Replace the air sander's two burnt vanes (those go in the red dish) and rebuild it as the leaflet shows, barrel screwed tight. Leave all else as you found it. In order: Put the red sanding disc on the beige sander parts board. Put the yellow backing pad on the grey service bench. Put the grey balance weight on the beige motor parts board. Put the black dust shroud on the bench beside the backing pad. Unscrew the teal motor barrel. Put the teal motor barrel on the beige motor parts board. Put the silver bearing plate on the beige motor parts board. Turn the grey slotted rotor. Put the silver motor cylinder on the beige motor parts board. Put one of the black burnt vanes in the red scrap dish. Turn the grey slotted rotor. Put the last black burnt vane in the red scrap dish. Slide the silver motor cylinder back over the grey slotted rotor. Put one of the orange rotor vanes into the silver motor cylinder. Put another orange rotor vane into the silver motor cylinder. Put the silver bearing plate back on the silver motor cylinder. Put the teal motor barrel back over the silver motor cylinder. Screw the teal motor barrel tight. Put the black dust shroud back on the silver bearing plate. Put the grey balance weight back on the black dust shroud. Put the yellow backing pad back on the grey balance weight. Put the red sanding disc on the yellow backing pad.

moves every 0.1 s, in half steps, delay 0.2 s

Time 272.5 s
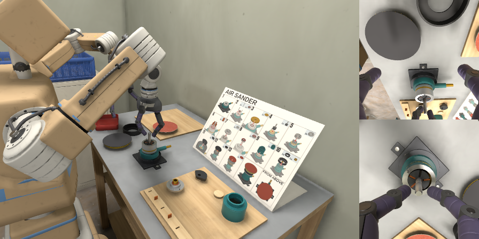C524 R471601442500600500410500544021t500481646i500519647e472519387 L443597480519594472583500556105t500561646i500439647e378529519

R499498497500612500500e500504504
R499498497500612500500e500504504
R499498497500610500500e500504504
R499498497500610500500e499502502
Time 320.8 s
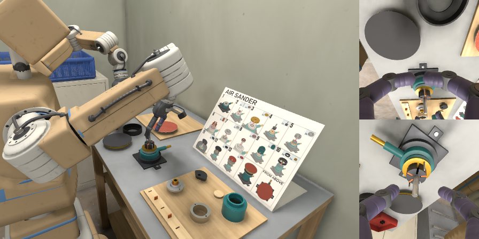C524 R475598439468594514460500408052t500465646i500534647e489527374 L443596480519594472583500556009t500513630i500488630e376526518

R499528497
R499516497
hold
hold
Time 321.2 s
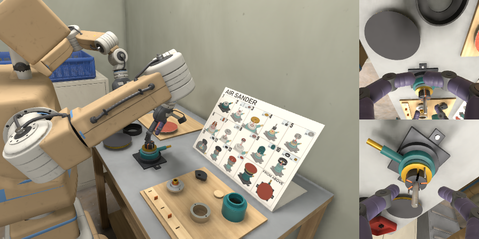C524 R475603439468594513460500408052t500465646i500534647e491530374 L443596480519594472583500556009t500513630i500488630e376526518

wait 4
R497498496
L497498496
hold
hold
Lt500500501
Lt500507507i500493506
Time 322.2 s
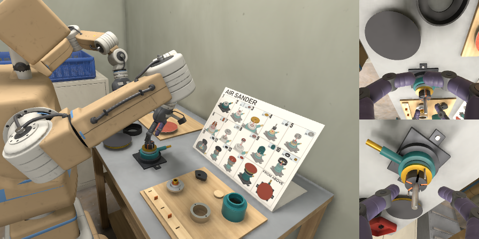C524 R475603439468594514460500408052t500465646i500534647e491530374 L443596480519594472583500556009t500513630i500488630e376526518

Lt500526517i500474516
Lt500545517i500458517
Lt500551509i500451510
Li500464502
Lt500520497i500476498
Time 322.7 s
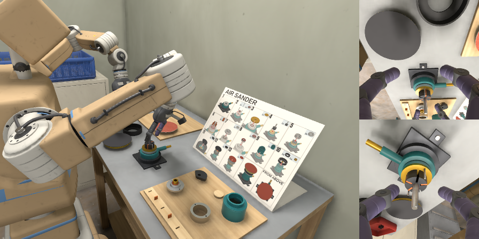C524 R475603439468594514460500408052t500465646i500534647e491530374 L443596480519594472583500556088t500555649i500450649e376526518

hold
Lt500503499
hold
R499494497
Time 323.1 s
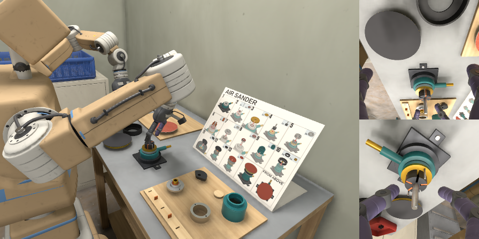C524 R475603439468594514460500408052t500465646i500534647e491530374 L443596480519594472583500556126t500574646i500426647e376526518

R499480497
R499462497t500495500i500506500
R502454492500496500500t500493500i500508500
R507458483499492497500
